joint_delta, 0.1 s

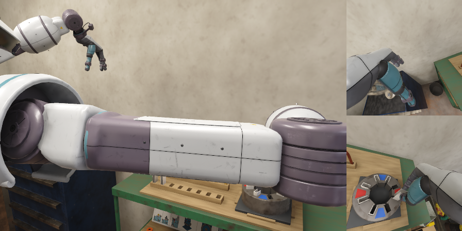R joints -8 89 16 92 67 -58 49, 599 -747 155, -4 10 -99, 77 -63 -10, 1, tips 22 43 153, 24 74 155, 9 55 79. L joints 129 41 -81 88 -100 90 -134, 771 180 592, 0 0 -100, -100 0 0, 119, tips 21 14 152, 30 -130 154, 6 -130 154. Torso joints 529. Base. Camera -310 -596 582, 93 30 -20, 30 -95 -3

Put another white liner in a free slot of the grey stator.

R500500500500501500499499t501508498i502492498m500499500 L500500500500500500500500 B500500500
